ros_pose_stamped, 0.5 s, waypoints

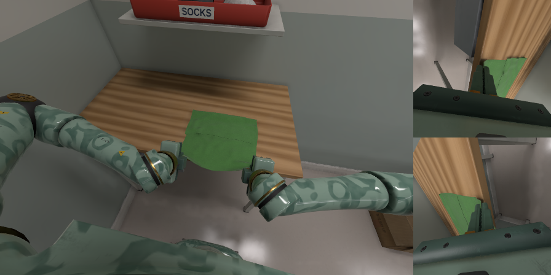R 403 -91 824, 64 2 -77, -77 0 -64, 2. L 403 158 825, 62 0 -78, 78 0 62, 2. Base. Head 11 54. Camera 163 15 1301, 57 12 -81, 20 -98 0
right_pose: {position: {x: 0.4032, y: -0.0912, z: 0.8242}, orientation: {x: -0.668, y: 0.664, z: -0.233, w: 0.244}}
right_gripper: {position: 0.0019}
left_pose: {position: {x: 0.4034, y: 0.1580, z: 0.8251}, orientation: {x: 0.667, y: 0.668, z: 0.233, w: 0.234}}
left_gripper: {position: 0.0019}
base: {forward: 0.0000, left: 0.0000, turn_left: 0.000}
head: {pan: 0.199, tilt: 0.949}

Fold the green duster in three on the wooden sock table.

right_pose: {position: {x: 0.4229, y: -0.0919, z: 0.8630}, orientation: {x: -0.667, y: 0.661, z: -0.237, w: 0.247}}
right_gripper: {position: 0.0034}
left_pose: {position: {x: 0.4241, y: 0.1580, z: 0.8629}, orientation: {x: 0.677, y: 0.675, z: 0.207, w: 0.208}}
left_gripper: {position: 0.0034}
base: {forward: -0.0002, left: -0.0001, turn_left: 0.000}
